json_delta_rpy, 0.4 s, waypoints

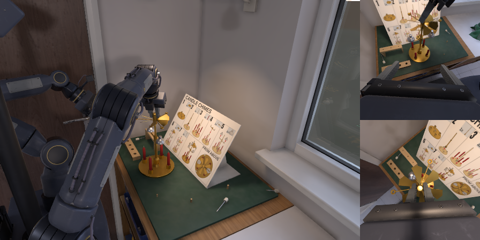R 454 210 285, 25 36 -90, 81 -58 -1, 17. L 264 283 283, 67 -25 -70, -36 -93 0, 110. Base. Camera 133 -667 717, 40 80 -44, 90 -44 2

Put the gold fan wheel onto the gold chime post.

{"right": {"position": {"x": 0.1, "y": -0.3, "z": -10.4}, "grip": 0.09}, "left": {"position": {"x": 0.0, "y": -0.1, "z": 0.0}}, "base": {"forward": -0.1, "left": -0.2, "turn_left": 0.0}}
